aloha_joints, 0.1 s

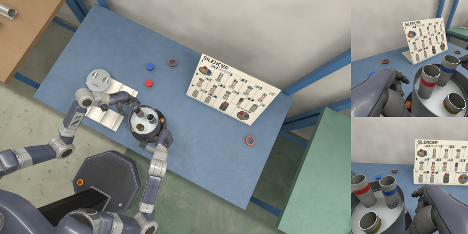R joints 74 41 -68 106 52 -70 38, 510 -247 198, 13 54 -83, 96 -26 -3, 72, tips 15 -13 123, 15 106 124, 7 44 74, -10 41 65, -22 40 58. L joints -28 38 15 80 21 -79 15, 554 -82 195, -18 -56 -81, -97 26 3, 53, tips 15 0 125, 15 -93 127, 6 -44 74, -10 -40 66, -21 -39 59. Torso joints 589. Base. Camera 441 -379 1260, 16 8 -98, 46 -89 1
[-0.491, 0.669, 0.258, 1.405, 0.360, -1.383, 0.253, 0.56, 0.015, 0.000, 0.125, 0.015, -0.093, 0.127, 0.006, -0.044, 0.074, -0.010, -0.040, 0.066, -0.021, -0.039, 0.059, 1.300, 0.719, -1.190, 1.857, 0.911, -1.223, 0.665, 0.75, 0.015, -0.013, 0.123, 0.015, 0.106, 0.124, 0.007, 0.044, 0.074, -0.010, 0.041, 0.065, -0.022, 0.040, 0.058, 0.589, 0.000, 0.000, 0.000]

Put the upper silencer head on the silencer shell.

[-0.444, 0.709, 0.256, 1.462, 0.341, -1.479, 0.247, 0.43, 0.015, -0.012, 0.124, 0.015, -0.087, 0.125, 0.006, -0.044, 0.074, -0.010, -0.040, 0.065, -0.021, -0.039, 0.059, 1.289, 0.818, -1.117, 1.883, 0.973, -1.288, 0.742, 0.75, 0.014, -0.012, 0.123, 0.015, 0.106, 0.124, 0.007, 0.044, 0.074, -0.010, 0.040, 0.066, -0.021, 0.039, 0.059, 0.589, 0.000, 0.000, 0.000]
